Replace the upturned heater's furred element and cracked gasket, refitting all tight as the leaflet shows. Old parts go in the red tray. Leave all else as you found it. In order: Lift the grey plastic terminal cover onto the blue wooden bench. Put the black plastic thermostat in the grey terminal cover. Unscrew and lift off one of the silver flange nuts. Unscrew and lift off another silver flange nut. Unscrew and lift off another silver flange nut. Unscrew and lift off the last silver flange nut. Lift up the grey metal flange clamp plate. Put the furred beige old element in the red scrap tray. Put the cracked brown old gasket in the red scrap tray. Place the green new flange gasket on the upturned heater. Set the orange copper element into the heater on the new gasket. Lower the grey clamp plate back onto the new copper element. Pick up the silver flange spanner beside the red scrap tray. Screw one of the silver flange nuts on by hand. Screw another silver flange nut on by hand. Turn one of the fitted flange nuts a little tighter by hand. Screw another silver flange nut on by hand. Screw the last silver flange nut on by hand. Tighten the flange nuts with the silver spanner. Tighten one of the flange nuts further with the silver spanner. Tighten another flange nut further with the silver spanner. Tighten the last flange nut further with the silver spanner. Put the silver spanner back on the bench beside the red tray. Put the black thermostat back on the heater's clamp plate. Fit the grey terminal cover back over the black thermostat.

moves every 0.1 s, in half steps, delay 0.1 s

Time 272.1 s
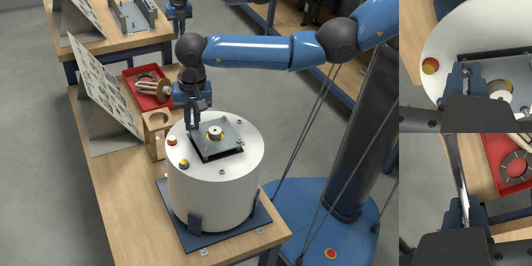C544 R481694587500600500403501475013e549627546 L497674436500600500600500497012e576607433

L502502498500612500500
L502502498500614500500
L502502498500614500500
L502502498500606500500
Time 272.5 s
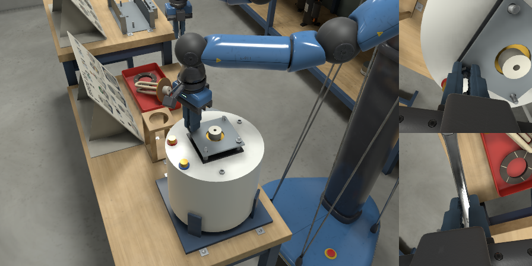C544 R481694587500600500403501475013e549627546 L497674436500600500562500422012e576607433

L502502498500564500500
L502502498500520500510
L502502498500504500509
hold
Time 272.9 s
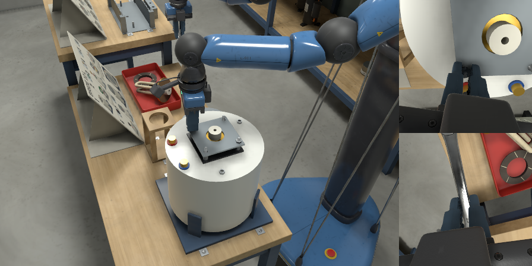C544 R481694587500600500403501475013e549627546 L497674436500600500516500401012e576607433

hold
L500498500500490500500
L500498500500450500500
L500498500500408500500
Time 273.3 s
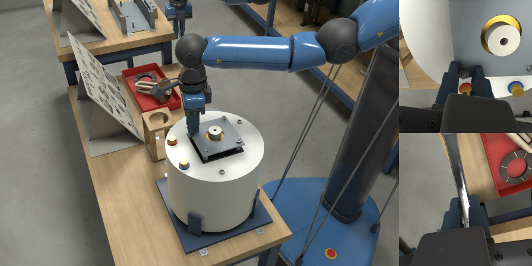C544 R481694587500600500403501475013e549627546 L497674436501600500518500402021e576607433

L500498500500390500500
L500498500500388500500
L500500500500388500500
L500500500500388500500
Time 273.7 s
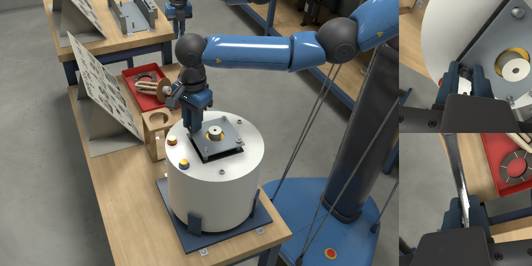C544 R481694587500600500403501475013e549627546 L497674436500600500582500443021e576607433

L500500500498388500500
L502498500498388500500
L502498500500386500500
L500500500500386500500
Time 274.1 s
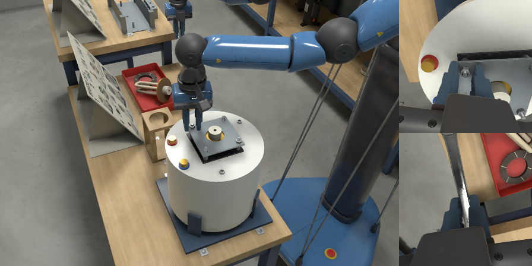C544 R481694587500600500403501475013e549627546 L497674436500600500597500526021e576607433

L500500500500386500500
L500500500500388500500
L502500500500388500500
L500498500500388500500
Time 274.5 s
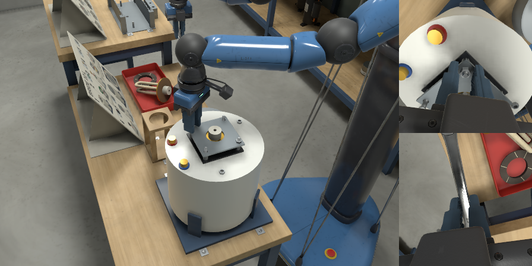C544 R481694587500600500403501475013e549627546 L497674436500600500542500591021e576607433

L500498500500388500500
L500498500500388500500
L502500500500386500500
L502500500500388500500
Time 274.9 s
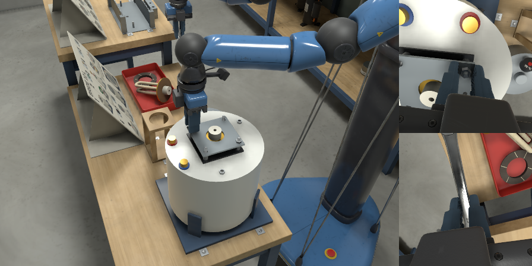C544 R481694587500600500403501475013e549627546 L497674436500600500458500591021e576607433

L502500500500388500500
L500500500500388500500
L500500500500386500500
L500498500500388500500
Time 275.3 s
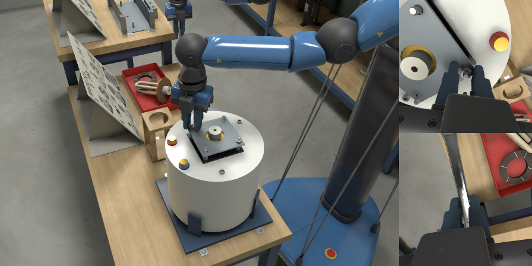C544 R481694587500600500403501475013e549627546 L497674436500600500404500526021e576607433

L500498500500388500500
L500498500500394500479
L502500500500434500500
L502500500500478500500
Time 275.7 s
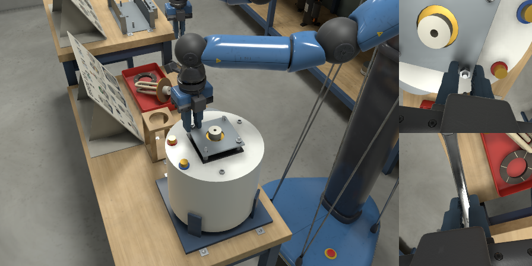C544 R481694587500600500403501475013e549627546 L497674436500600500417501445021e576607433

hold
hold
hold
hold
L500500500500548500500
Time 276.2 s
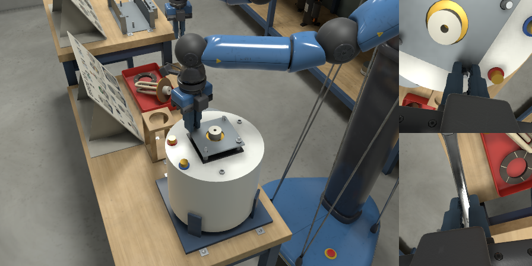C544 R481694587500600500403501475013e549627546 L497674436500600500422500437012e576607433

L500500500500596500500
L502500500500612502500
L502500500500612500500
L502500500500612500500
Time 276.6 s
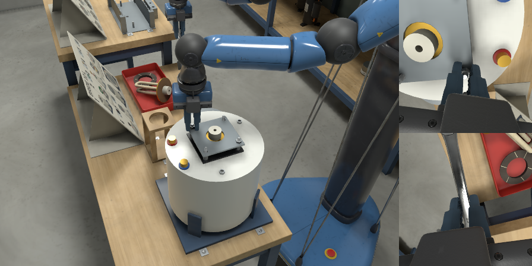C544 R481694587501600500403501475013e549627546 L497674436500600500400500501012e576607433

L502500500500614500500
L502500500500612500500
L502500500500612500500
L504500500500614500500
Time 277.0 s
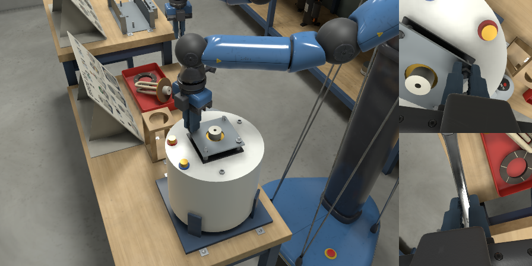C544 R481694587501600500403501475013e549627546 L496674436500600500436500577012e576607433

L504500500500614500500
L504500500500612498500
L504500500500612498500
L504500498500614500500
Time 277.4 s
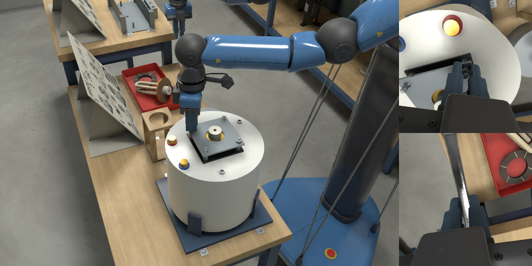C544 R481694587501600500403501475013e549627546 L496674436500600500518500598012e576607433

L504500498500612500500
L504500498500612500500
L504500498500612500500
L504500498500612500500
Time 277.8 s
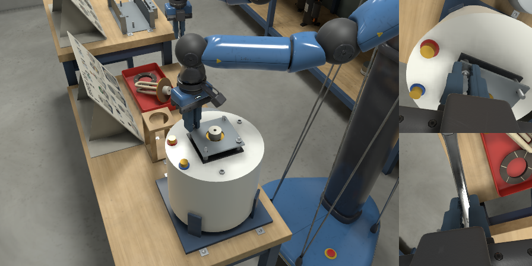C544 R481694587501600500403501475013e549627546 L496674436500600500587500549012e576607433

L502500498500614500500
L502500496500612500500
L502500496500612500500
L502500496500614500500
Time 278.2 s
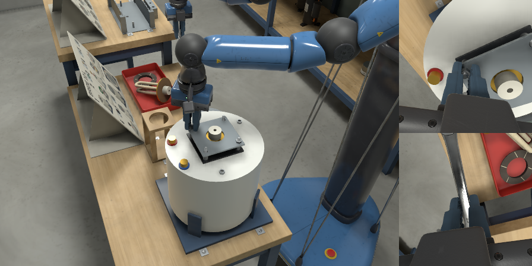C544 R481694587500600500403501475013e549627546 L497674436500600500594500465012e576607433

L502500496500614500500
L502500498500612500500
L500500498500604500500
L500500498500564500500
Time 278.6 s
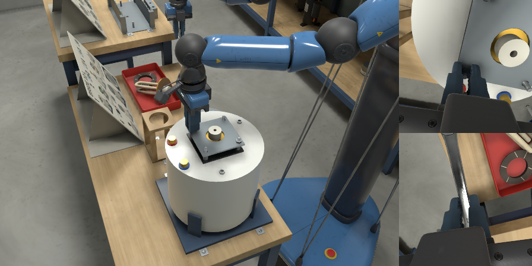C544 R481694587500600500403501475013e549627546 L497674436501600500534500406012e576607433

L500500498500522502510
L500500498500504500509
L500500498500500500500
hold
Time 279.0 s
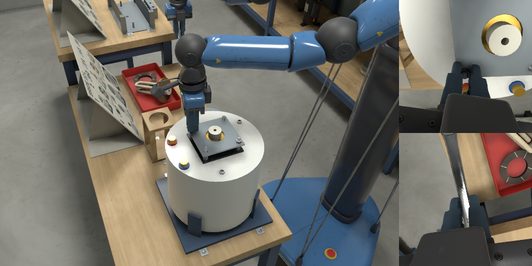C544 R481694587500600500403501475013e549627546 L497674436501600500516500401020e576607433

L500498500500492500500
L502498500500452500500
L502498500500408500500
L500500500500390500500
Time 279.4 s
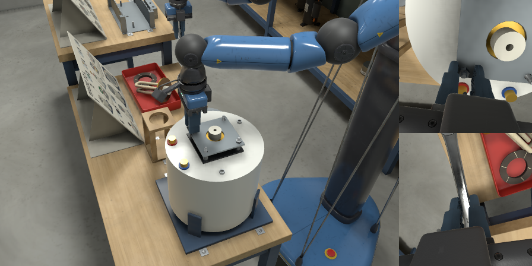C544 R481694587500600500403501475013e549627546 L497674436500600500541500409021e576607433

L500500500500388500500
L500500500500388500500
L500498500500388500500
L500498500500388500500
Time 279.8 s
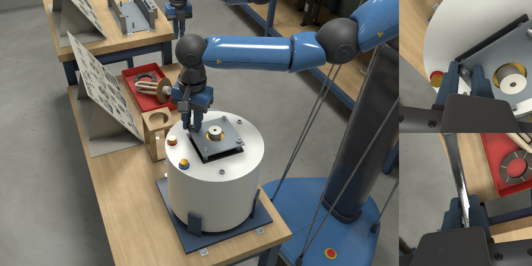C544 R481694587500600500403501475013e549627546 L497674436500600500596500472021e576607433

L502500500500386500500
L502500500500386498500
L502498500500388498500
L500498500500388500500
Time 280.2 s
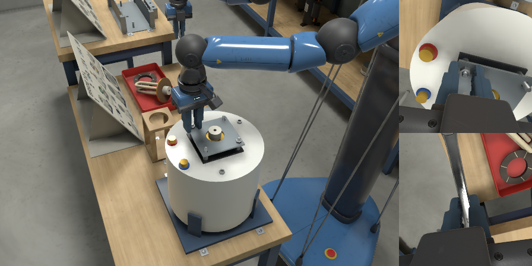C544 R481694587500600500403501475013e549627546 L497674436500600500583500555021e576607433

L500500500500386500500
L500500500500386500500
L500500500500388500500
L502500500500388500500
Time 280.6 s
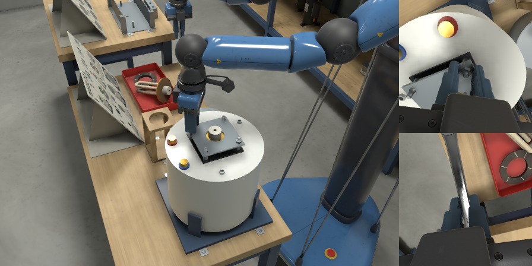C544 R481694587500600500403501475013e549627546 L497674436500600500511500599021e576607433

L502498500500388500500
L500498500500388500500
L500500500500388500500
L500500500500388500500
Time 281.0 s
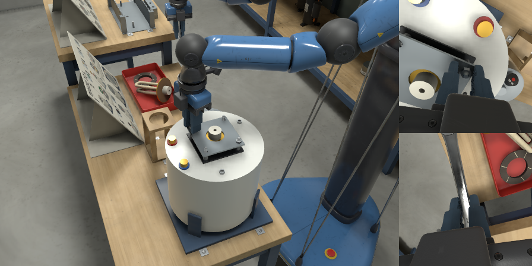C544 R481694587500600500403501475013e549627546 L497674436500600500431500572021e576607433

L502500500500386500500
L500498500500388500500
L500498500500388500500
L500498500500386500500
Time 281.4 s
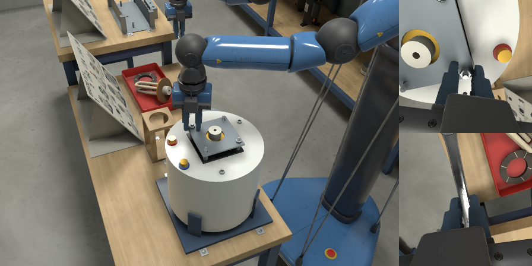C544 R481694587500600500403501475013e549627546 L497674436500600500400500494021e576607433

L502500500500394500479
L502500500500434500500
L500500500500478500500
L500500500500496500500
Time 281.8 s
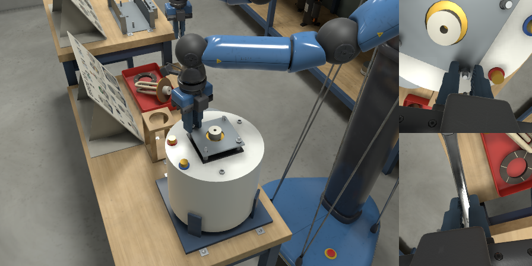C544 R481694587500600500403501475013e549627546 L497674436500600500422500437013e576607433

hold
hold
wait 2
L500500500500550500500
L500500500500598500500
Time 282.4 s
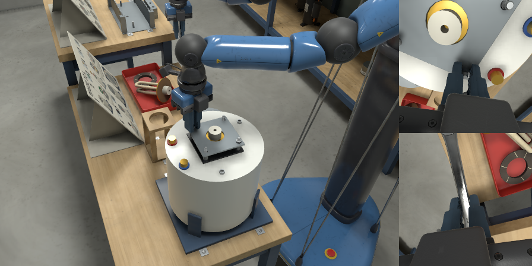C544 R481694587500600500403501475013e549627546 L497674436500600500419500441012e576607433

L500500500500610500500
L502500500500612500500
L502500500502614500500
L502500500502614500500
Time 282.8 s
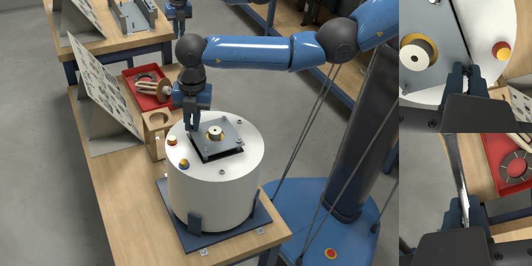C544 R481694587501600500403501475013e549627546 L496674436500600500403500523012e576607433

L502500500500612500500
L502500500500612500500
L504500500500612500500
L504500500500614500500
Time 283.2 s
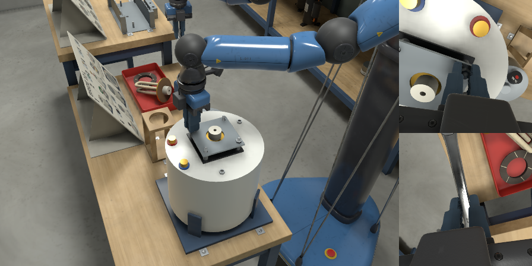C544 R481694587501600500403501475013e549627546 L496674436500600500455500589012e576607433

L504500500500612498500
L504500500500612498500
L504500498500612500500
L504500498500614500500
